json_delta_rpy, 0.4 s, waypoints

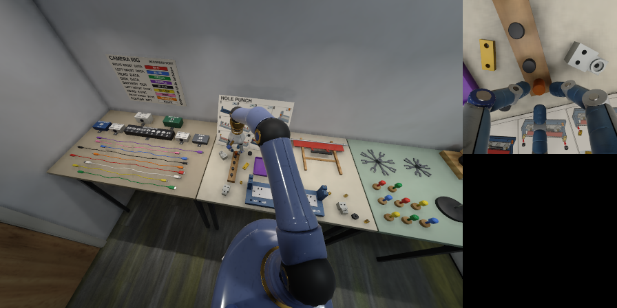R 610 243 63, 0 0 -100, 73 69 0, 29, tips 0 -22 147, 19 11 146, -20 11 146. Base. Camera 14 164 790, 61 11 -79, 18 -98 0

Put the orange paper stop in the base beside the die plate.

{"arm": {"position": {"x": 0.3, "y": 0.4, "z": -18.8}, "rotation": {"roll": -0.4, "pitch": -0.3, "yaw": 0.0}, "thumb": {"thumb_x": 0.0, "thumb_y": 0.3, "thumb_z": -0.2}, "index": {"index_x": 1.2, "index_y": 0.0, "index_z": 0.0}, "middle": {"middle_x": 0.4, "middle_y": -0.3, "middle_z": 0.1}}, "base": {"forward": 0.1, "left": 0.5, "turn_left": 0.0}}
